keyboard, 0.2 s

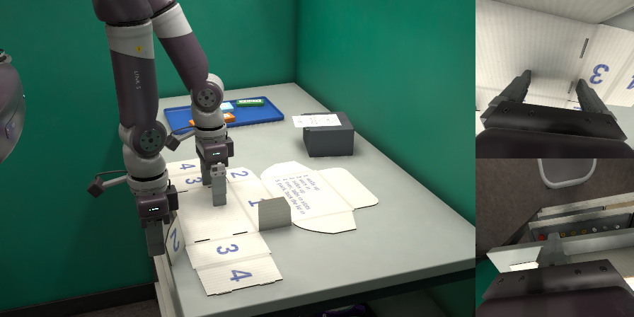R -168 560 815, 0 100 0, -28 0 96, 0. L -73 571 1046, 0 100 0, -28 0 96, 90. Base. Camera 585, -2 43 90, 100 4 0

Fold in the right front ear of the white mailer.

R> d1
